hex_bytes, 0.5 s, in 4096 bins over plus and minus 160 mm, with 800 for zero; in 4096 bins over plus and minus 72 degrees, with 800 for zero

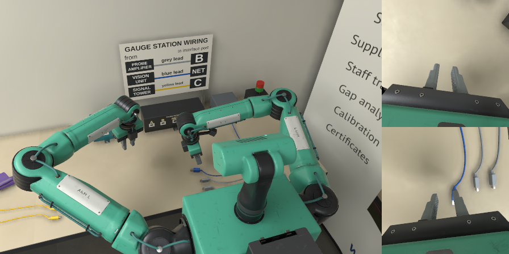R 64 1006 910, 25 97 6, 21 0 -98, 32. L -219 922 899, -9 99 11, 77 0 64, 26. Base. Camera 1927, 2 67 74, 100 -3 0

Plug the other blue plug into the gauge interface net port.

7398D77E87C47FD8AFB59800800800800800800C37800800800
